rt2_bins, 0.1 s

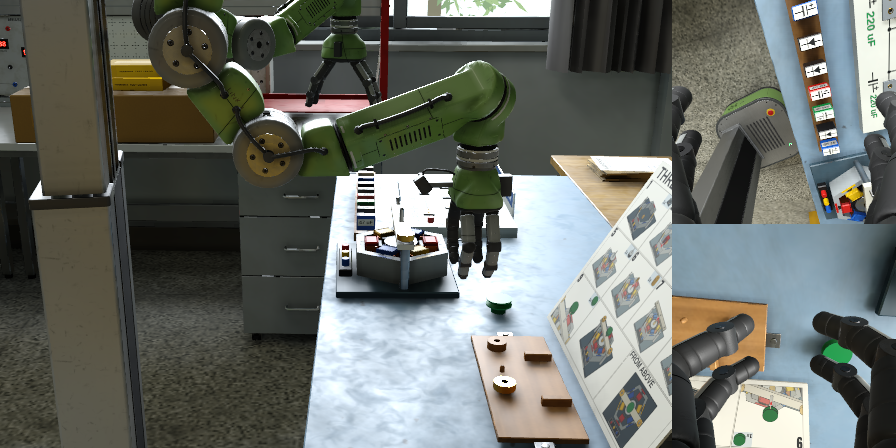R 462 -220 120, 0 0 -100, 9 100 0, 41, tips 18 -28 146, 18 29 146, -18 28 147, -18 -28 146. L 390 442 241, 0 0 -100, 88 -48 0, 126, tips 18 74 147, 18 -74 147, -18 -74 147, -18 74 147. Base. Camera 66 -1301 574, 16 93 -33, 98 -17 0

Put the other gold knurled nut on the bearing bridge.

0 129 116 124 128 128 163 172 128 128 128 128 128 128 128 128 128 128 128 128 128 128 128 128 128 128 0 128 128 128 128 128 128 128 128 128 128 128 128 128 128 128
